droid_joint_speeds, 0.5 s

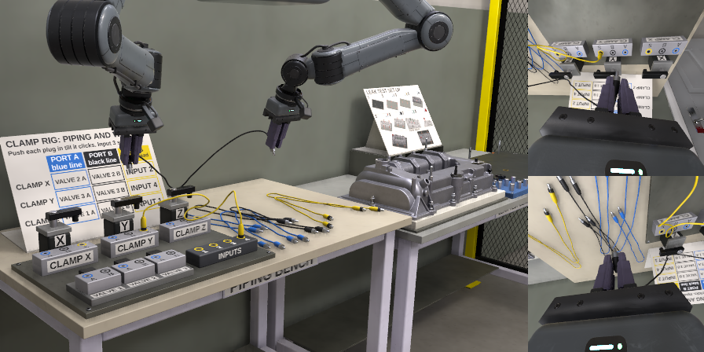R joints -23 56 -54 136 28 -65 38, 207 -206 254, 36 4 -93, -10 99 0, 12. L joints -44 35 -29 136 25 -63 14, 207 207 255, 35 -4 -93, 11 99 0, 12. Torso joints 771. Base. Camera -1083 790 537, 78 -58 -22, -59 -80 2

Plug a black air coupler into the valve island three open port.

[0.00, 0.00, 0.01, 0.00, -0.01, 0.00, 0.01, 1.00, 0.00, 0.00, 0.00, 0.00, 0.00, 0.00, 0.00, 1.00, 0.000, -0.183, 0.185, 0.191]
